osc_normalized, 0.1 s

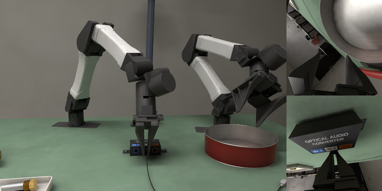R 353 38 820, 49 8 -87, -19 98 -1, 9. L 282 329 917, 81 -20 -55, -19 79 -57, 75. Camera 969 119 1094, -98 -14 -17, -14 99 -1

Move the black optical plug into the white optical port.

[-0.008, -0.006, -0.013, -0.010, 0.014, 0.002, 1.00, 0.000, 0.000, 0.000, 0.000, 0.000, 0.000, -1.00]
